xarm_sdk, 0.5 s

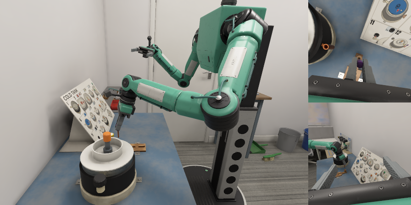R 514 -223 432, 44 89 -8, 88 -42 21, 110. L 591 270 122, 32 6 -95, 22 -98 1, 13. Base. Camera 466 941 471, -5 -95 -32, -100 4 4
right.set_servo_cartesian([514.5, -223.0, 432.1, 111.4, -77.1, 132.7])
right.set_gripper_position(850)
left.set_servo_cartesian([590.5, 270.2, 121.9, 179.2, -18.9, 13.1])
left.set_gripper_position(101)
base.move(0.0, 0.0, 0.0)

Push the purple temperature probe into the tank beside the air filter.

right.set_servo_cartesian([514.6, -223.0, 432.0, 111.3, -77.1, 132.8])
left.set_servo_cartesian([592.4, 299.5, 169.4, 177.3, -16.1, 47.5])
left.set_gripper_position(0)
base.move(0.1, 0.0, 0.0)
